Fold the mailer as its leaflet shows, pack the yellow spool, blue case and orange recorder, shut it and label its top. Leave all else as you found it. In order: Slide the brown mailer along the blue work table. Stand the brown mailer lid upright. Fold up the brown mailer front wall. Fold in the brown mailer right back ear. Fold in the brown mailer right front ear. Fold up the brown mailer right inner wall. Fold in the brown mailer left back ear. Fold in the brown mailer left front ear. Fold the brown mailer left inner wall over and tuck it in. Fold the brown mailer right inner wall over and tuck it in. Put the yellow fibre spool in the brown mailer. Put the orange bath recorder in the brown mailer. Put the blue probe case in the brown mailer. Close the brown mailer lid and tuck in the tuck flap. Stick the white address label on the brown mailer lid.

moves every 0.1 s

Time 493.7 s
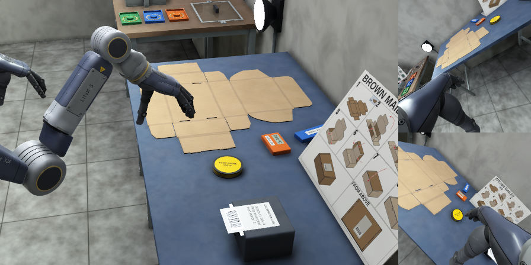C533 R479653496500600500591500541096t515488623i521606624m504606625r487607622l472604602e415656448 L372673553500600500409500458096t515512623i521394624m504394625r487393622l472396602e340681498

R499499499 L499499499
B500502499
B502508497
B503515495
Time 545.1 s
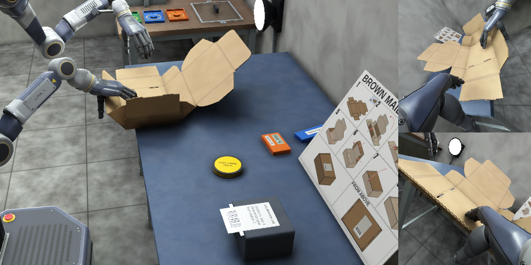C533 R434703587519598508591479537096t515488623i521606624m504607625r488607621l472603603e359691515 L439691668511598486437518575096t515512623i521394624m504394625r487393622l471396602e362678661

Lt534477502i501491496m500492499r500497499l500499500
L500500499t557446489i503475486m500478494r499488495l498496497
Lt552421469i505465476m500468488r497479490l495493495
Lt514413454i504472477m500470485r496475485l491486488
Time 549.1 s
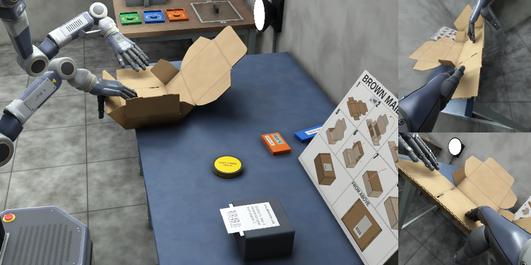C533 R434703587519598508591479536096t515488623i521606624m504607625r488607621l472603603e359691515 L429705663525597494434521572029t556396575i526359600m504346602r482355597l461379588e350687645

L446500498504486496500
L446500493503487498500
L446500488502488499500
Rm501494502 L448501483501489500500
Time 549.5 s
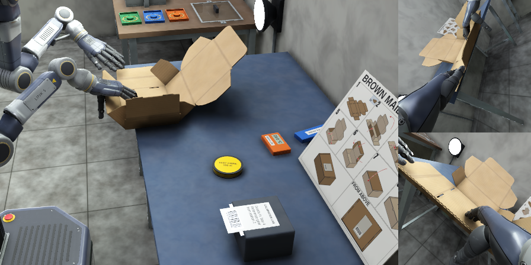C533 R434703587519598508591479537096t515488623i521606624m504607625r488607621l472603603e359691515 L406705659529595504422522558028t556396575i526359600m504347602r482355597l461379588e342691617

L453501478501491501500
L460502474500495501500
L476503471500500501500
L498504469500505501500
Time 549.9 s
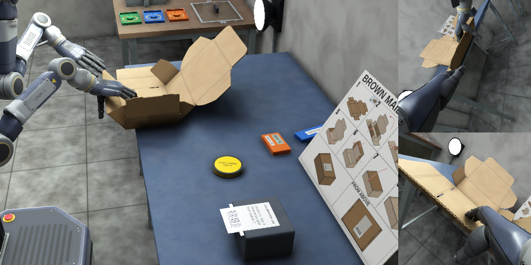C533 R434703587519598508591479536096t515488623i521606624m504607625r488607621l472603603e359691515 L392706648529596506419521554028t556396575i526359600m504347602r482355597l461379588e344686595

L515504477499507501500
Rm500493502 L524505492499507501500
L528502504500507500500
L530495511500509500500r500500501
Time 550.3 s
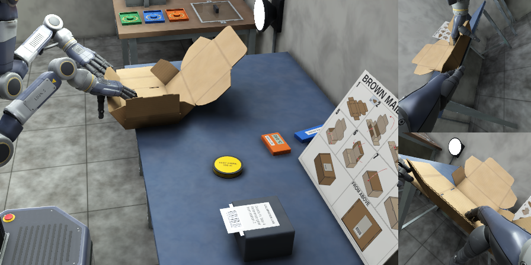C533 R434703587519598508591479537096t515488623i521606624m504607625r488607621l472603603e359691515 L403707645529596503425521563028t556396575i526359600m504347602r483356597l461379588e341687597

L531489511500512500500
L532487507500514499500r499500500
L533488501500514499500
L533490495500515499500
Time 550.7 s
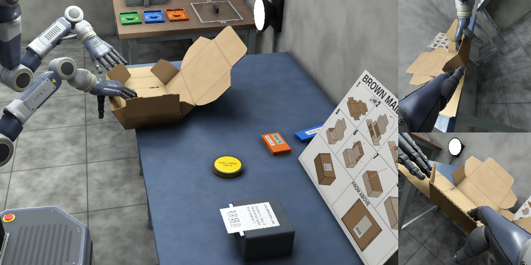C533 R434703587519598508591479536096t515488623i521606624m504607625r488607621l472603603e359691515 L417702647528596497440520577028t556396575i526359600m506348603r482356598l460379588e342691621

Rm500493501 L532492489499516499500m498499498
L529494483499516500500m498498498e512495539
L524496478500516500500m498498497
L518499474500517499500
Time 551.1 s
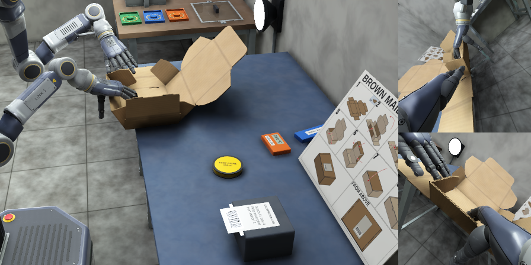C533 R434703587519598508591479537096t515488623i521606624m504606625r488607621l472603603e359691515 L429700640526596489461521590028t556396575i526359600m503347602r482356598l460379588e348689638

L511500478500513499500m500498497l500498497
Rm501493502 L504500489500506499500i501497496m501500500
hold
Li501497495
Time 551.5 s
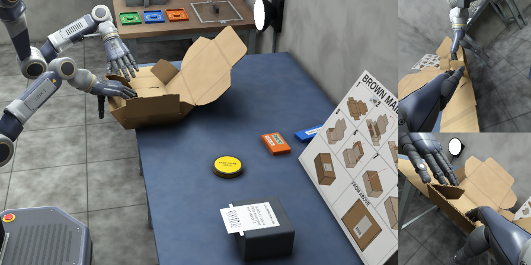C533 R434703587519598508591479537096t515488623i521606624m504607625r488607621l472603603e359691515 L431700635526596487469521593028t556396575i526359601m504346601r482356598l461379588e350688641

L496500508500496500500
L491502523500488500500i502496494
L488507536500483500500i502496494
L487513543500481500500i502496494
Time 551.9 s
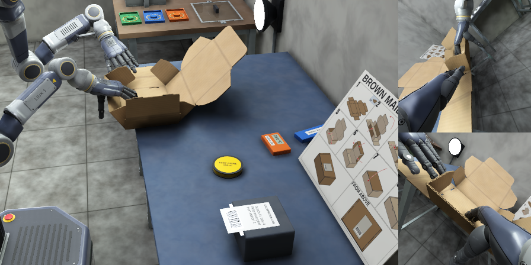C533 R434703587519598508591479536096t515488623i521606624m504607625r488607621l472603603e359691515 L427702647528596491453522585029t556396575i527358599m504346601r482356598l461379588e347689638

Rm500493502 L481515539499482499500i500497496
L472513528498483499500i499499498
L462510514497484498500
L452509504496484498500
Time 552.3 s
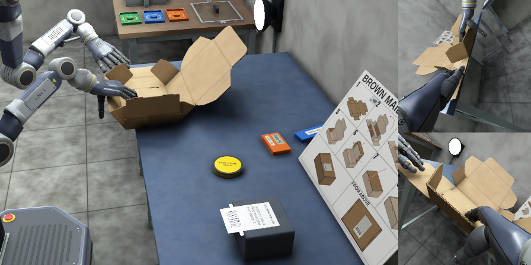C533 R434703587519598508591479536096t515488623i521606624m504606625r488607621l472603603e359691515 L413708657533594495433527569029t556396575i526359600m504346601r482356598l461379588e343691625

L447508499496484498500
L445508498495484498500
Rm500492502 L457507498496488499500
L480503498498494500500
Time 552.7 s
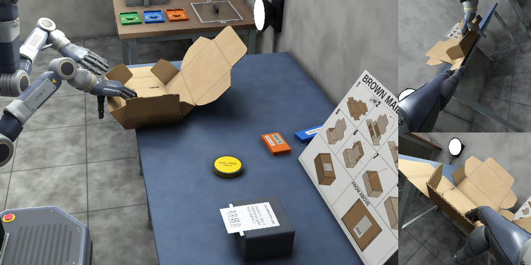C533 R434703587519598508591479537096t515488623i521606624m504607625r488607621l472603603e359691515 L394711657537593496421533552029t556396575i526359600m504346601r482356598l461379588e345690605

hold
L500500500
hold
L500512499500500500500
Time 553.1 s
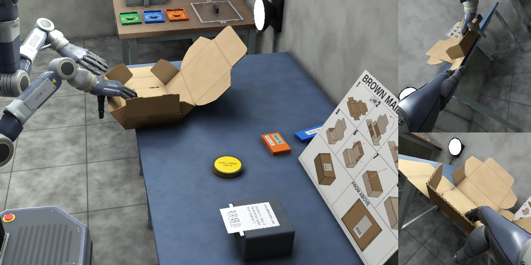C533 R434703587519598508591479537096t515488623i521606624m504607625r488607621l472603603e359691515 L393711657536593496421533552029t556396575i526359600m504346601r482356598l461379588e345689604

L500532498500499499500
L506538499500498499500
L515526501
Rm501492502 L522510504500499500500
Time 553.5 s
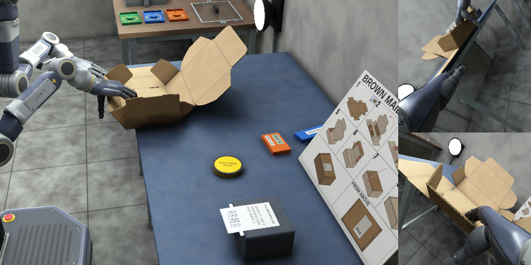C533 R434703587519598508591479537096t515488623i521606624m504607625r488607621l472603603e359691515 L398724657537593496420534550029t556396575i526359600m504346601r482356598l461379588e344689602

L524499505
L519490504
L509480501
L502472498
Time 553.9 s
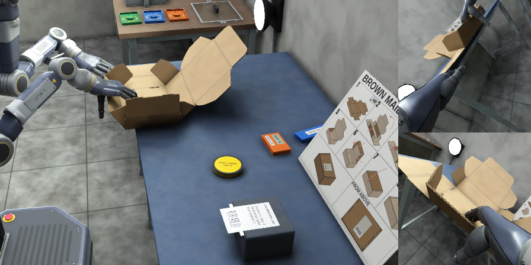C533 R434703587519598508591479536096t515488623i521606624m504606625r488607621l472603603e359691515 L404718658537593497420534550029t556396575i526359600m504346601r482356598l461379588e343690606

Rm500492502 L500466496
L502460497501502501500r500499499
L507453503501504502500
L512451499500508502500
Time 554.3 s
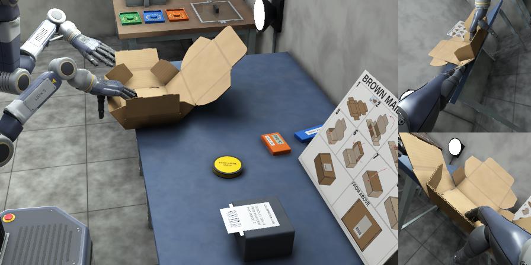C533 R434703587519598508591479537096t515488623i521606624m504607625r488607621l472603603e359691515 L406700658535594497422531554028t556396575i526359600m505348603r482355597l461379588e343691612

L516455486499512502500
L519462474498516502500
L522470469497518502500m500498498e504497540
L524480468497519501500e506495537
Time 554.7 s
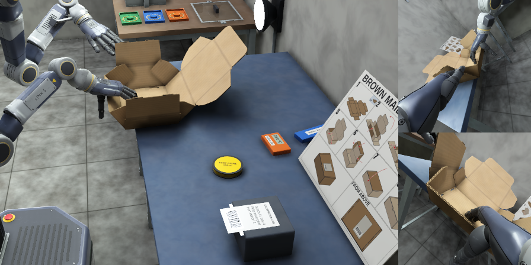C533 R434703587519598508591479537096t515488623i521606624m504606626r488607621l472603603e359691515 L415685647529595486436530571028t556396575i526359600m504348603r482355597l461379588e344691631

L524488466498519501500m500497497
L521496460499514501500
L516504453499507500500
L510507459
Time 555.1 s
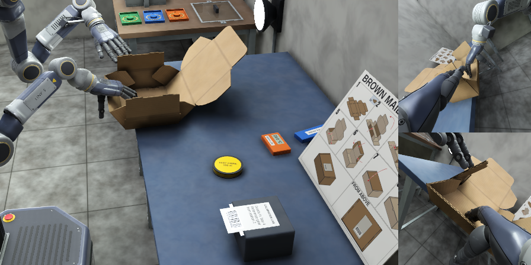C533 R434703587519598508591479536096t515488623i521606624m504606626r488607621l472603603e359691515 L423685629525595479448531580029t556396575i526359600m503346601r482355597l461379588e347690636

Rm501493501 L504503479m501498498
L497498506500499499500
L491494531501498500500i500499498m502498498
L484496544501494500500i501497497
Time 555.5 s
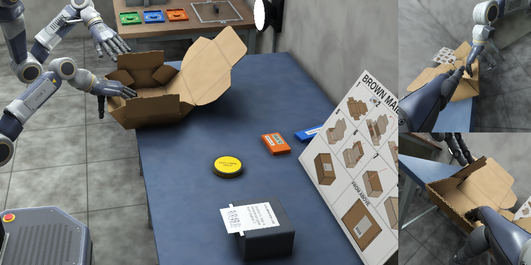C533 R434703587519598508591479537096t515488623i521606624m504606625r488607621l472603603e359691515 L421683635526595481446531579030t556396575i526360601m504344599r482355597l461379588e347690636

L479502545501488499500m502500500
L476509539502483498500m501501501
L476515532502482499500i500499499m501501501
L482518527501483500500i500499499
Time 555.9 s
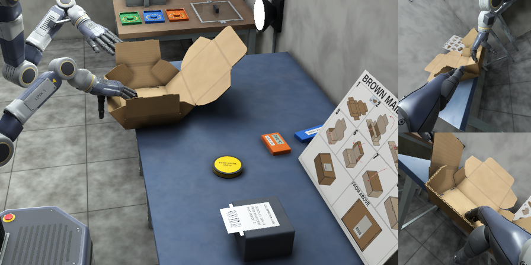C533 R434703587519598508591479536096t515488623i521606624m504607625r488607621l472603603e359691515 L411688652532594489430532564029t556396575i527357598m505347603r482355597l461379588e344691628

Rm500492502 L491520524498486501500m500498498
L502515520493489504500i500499498m499498498
L513505514488492506500m499498497
L521497510485493507500i497499498
